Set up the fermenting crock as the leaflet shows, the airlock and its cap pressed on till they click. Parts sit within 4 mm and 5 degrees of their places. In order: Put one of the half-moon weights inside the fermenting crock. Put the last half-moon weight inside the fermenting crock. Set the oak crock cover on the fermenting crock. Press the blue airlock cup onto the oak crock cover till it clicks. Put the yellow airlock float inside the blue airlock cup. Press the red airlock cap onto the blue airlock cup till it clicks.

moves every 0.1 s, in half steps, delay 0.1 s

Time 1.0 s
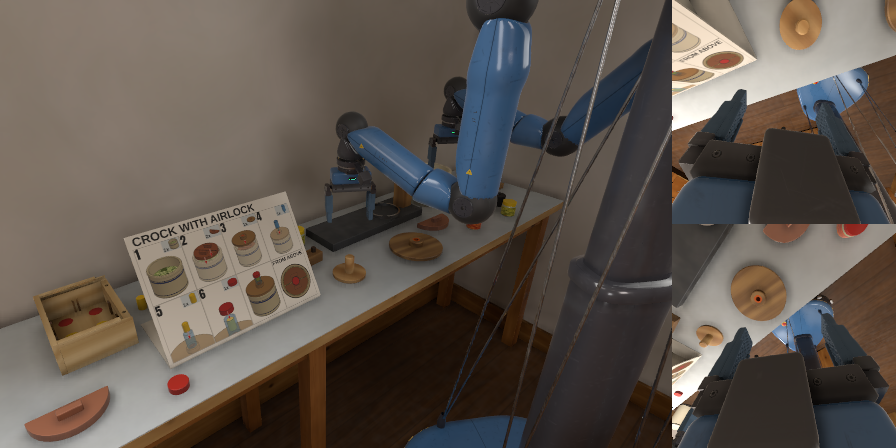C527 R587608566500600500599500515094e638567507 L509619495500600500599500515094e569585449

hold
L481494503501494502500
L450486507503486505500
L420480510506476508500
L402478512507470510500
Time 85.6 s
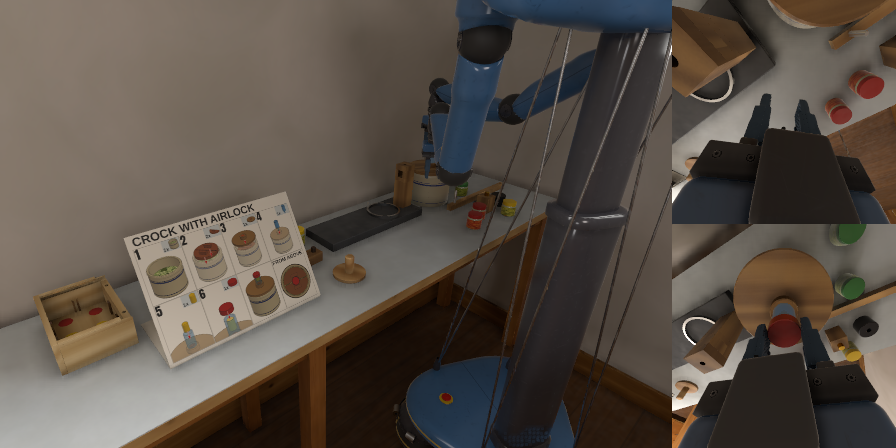C527 R597621663500600500590500543043e644569597 L589636618501600505600500490034e584600538

R499488498
hold
hold
L500500500
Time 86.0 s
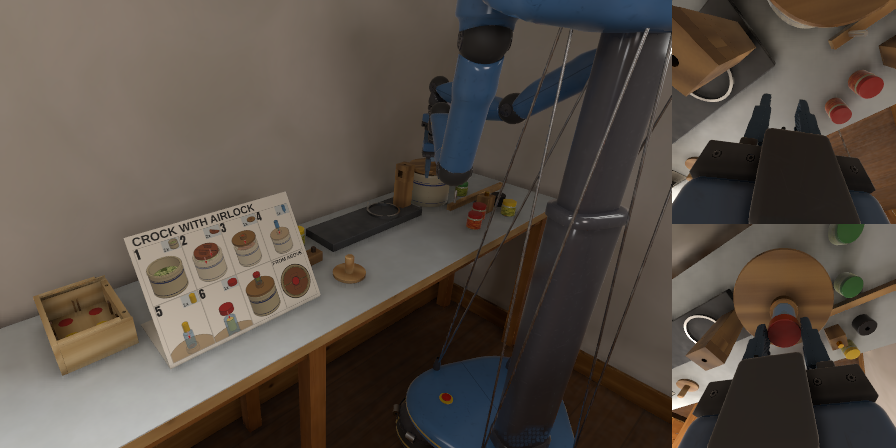C527 R597620662500600500590500543043e644568598 L589635618500600506600500490034e584600538

R500500500
R502506499
R502510499500500500519
hold
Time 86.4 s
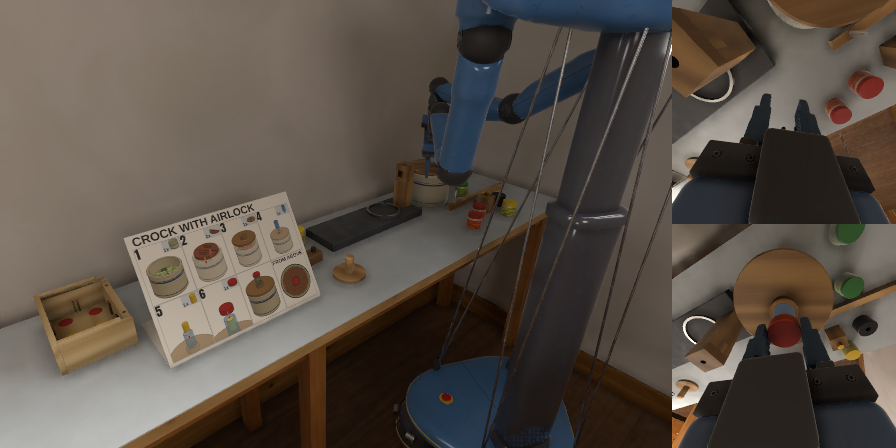C527 R597622662500600500590500543043e644569598 L589635618500600506600500490034e584600538

R499500498
hold
hold
hold
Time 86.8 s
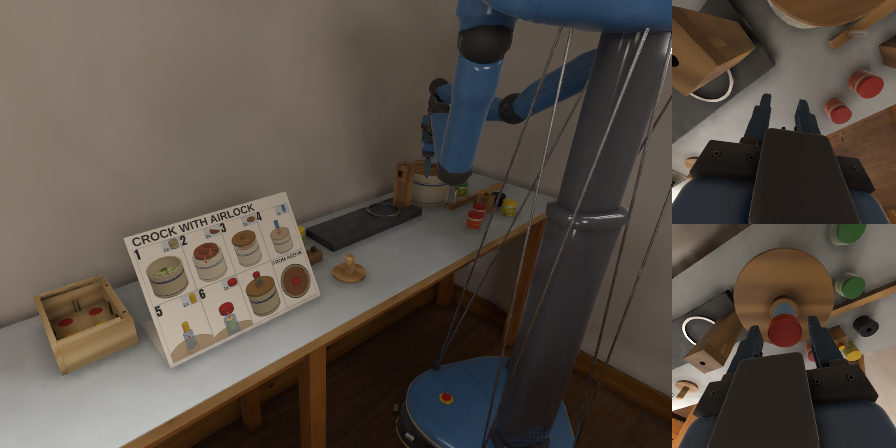C527 R597622662500600500590500543062e644569598 L589635618500600506600500490034e584600538

R502494499
R504468500
R513444500501500502500
R547454499509500504500
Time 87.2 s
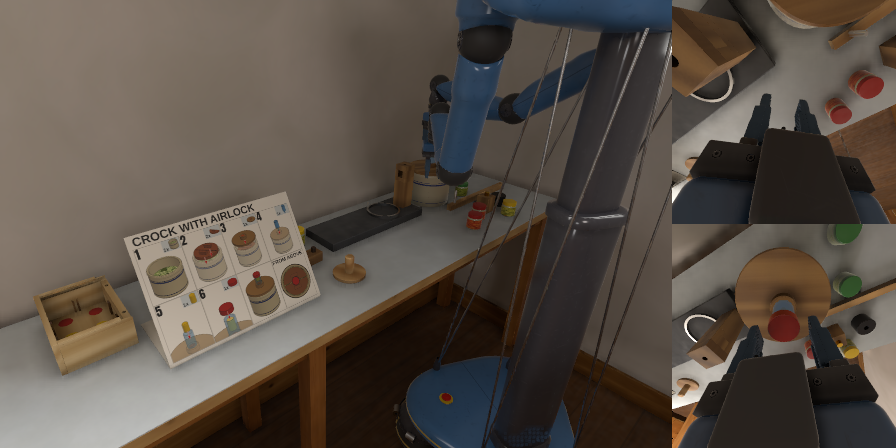C527 R599614663499600502590500543062e644569598 L589635618501600506600500490034e584600538

R583476496514500506500
R604490493517500507500
R605492494518500509500
R589494495515500508500
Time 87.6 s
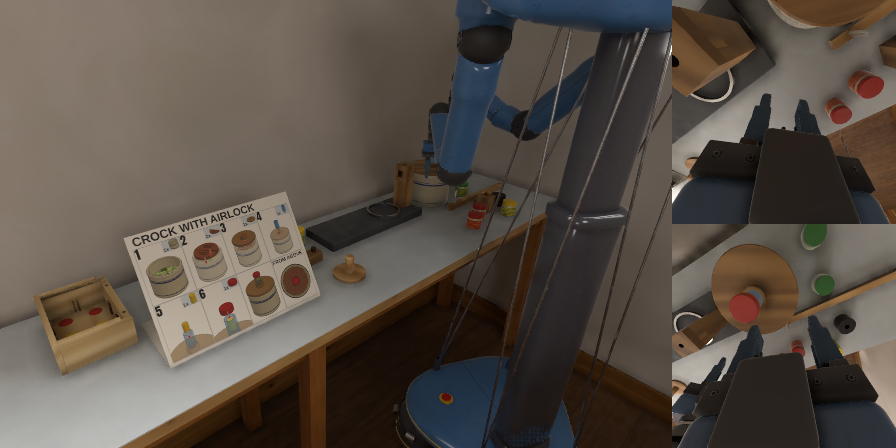C527 R621611662492599515590500543062e658584589 L590635618500600506600500490034e584600538

R568496497512500505500
R535500498
R509500500502500499500
hold
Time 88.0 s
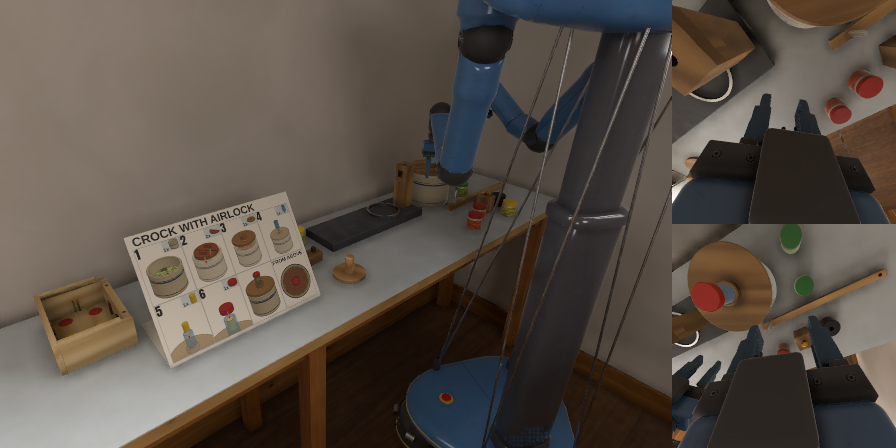C527 R628611661491598519590500543062e664588585 L589635618500600506600500490034e584600538

hold
hold
hold
hold
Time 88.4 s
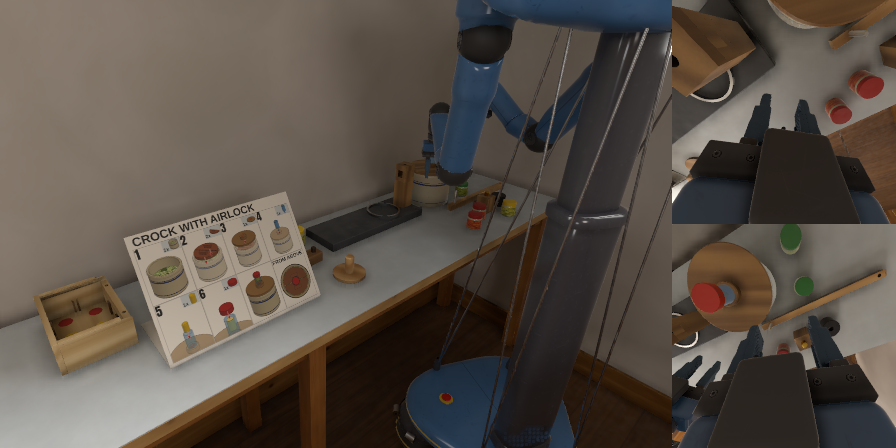C527 R627611661491598519590500543062e664588585 L589635618500600506600500490034e584600538

hold
hold
hold
hold
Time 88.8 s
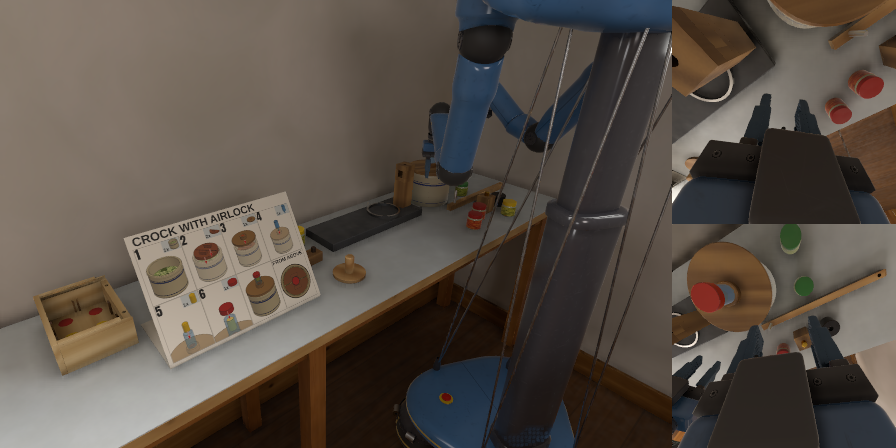C527 R627611661491598519590500543062e664588585 L589635618500600506600500490034e584600538

hold
hold
hold
hold
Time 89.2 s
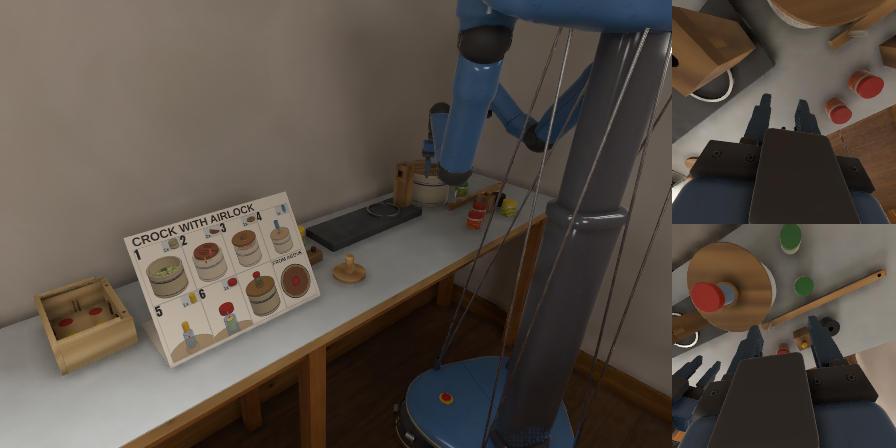C527 R627611661491598519590500543062e664588585 L589635618500600506600500490034e584600538

done
